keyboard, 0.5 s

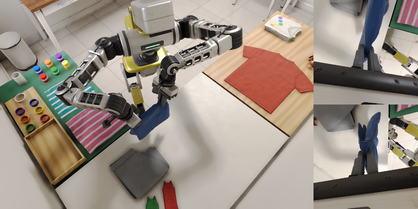R -115 812 395, 23 96 14, -66 5 75, 7. L -6 816 494, -19 95 -25, -69 5 73, 10. Base. Camera 1061, -3 86 51, 100 3 0

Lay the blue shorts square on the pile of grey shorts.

R> a61 f2 s40 x3 L> a61 f2 s41 x4
